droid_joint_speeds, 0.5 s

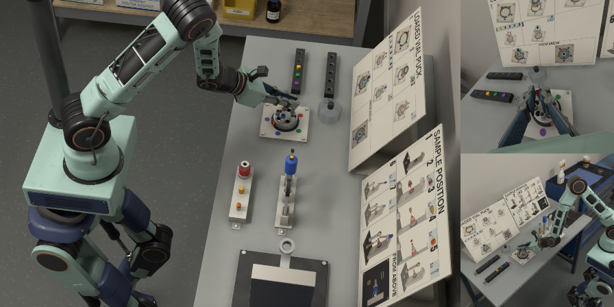R joints -24 41 26 128 36 -53 154, 499 351 87, 78 30 -55, 35 -94 -1, 11. Torso joints 381. Base. Camera 492 -1057 1536, -7 63 -77, 99 13 2

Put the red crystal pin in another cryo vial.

[0.00, 0.08, -0.01, -0.01, -0.05, -0.06, 0.03, 1.00, 0.000, 0.000, 0.000, 0.000]
